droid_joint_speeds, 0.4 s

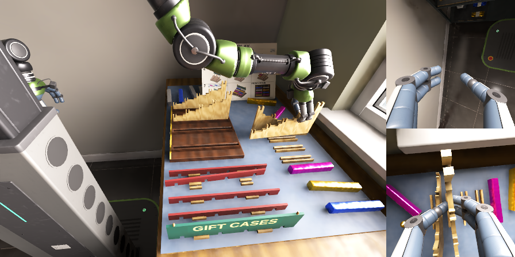R joints 93 28 58 40 -73 72, 106 -849 132, -6 -35 -94, -100 2 6, 2, tips 0 -10 144, 12 9 146, -12 9 146. L joints -15 -28 119 10 -104 14, 303 140 111, 42 -11 -90, -91 -2 -42, 36, tips 0 27 146, 12 -26 147, -12 -26 147. Torso joints 819. Base. Camera -401 -386 523, 77 -7 -64, -9 -100 1

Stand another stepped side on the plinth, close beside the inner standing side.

[0.01, -0.60, 1.12, -0.15, -0.38, 0.37, 1.00, 0.000, 0.000, 0.000, 0.000, 0.000, 0.000, 0.000, 0.000, 0.000, -0.01, 0.00, 0.00, 0.00, 0.00, 0.01, 0.71, 0.000, 0.000, 0.000, 0.000, 0.000, 0.000, 0.000, 0.000, 0.000, 0.000, 0.000, 0.000, 0.000]
